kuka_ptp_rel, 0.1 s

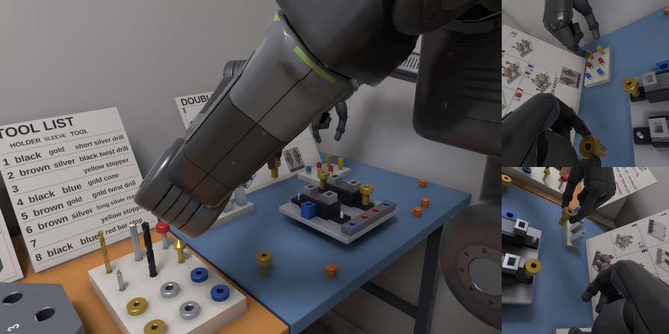R joints 50 27 -41 74 75 -78 -49, 536 -136 152, 0 0 -100, 25 97 0, 21, tips 15 22 124, 15 73 125, 6 44 74, -10 40 66, -22 39 60. L joints 38 24 -42 99 47 -74 -4, 481 60 145, 0 0 -100, -65 76 0, 12, tips 15 -28 124, 16 -65 125, 6 -45 62, -10 -43 56, -22 -41 51. Torso joints 396. Base. Camera -187 456 425, 84 -42 -36, -46 -88 -4

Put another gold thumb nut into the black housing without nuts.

R: GRIP(21.2)
L: PTP_REL {A1 -0.72, A2 -0.55, A3 -0.98, A4 -0.04, A5 -0.22, A6 0.71, A7 -0.94}
L: GRIP(0.0)
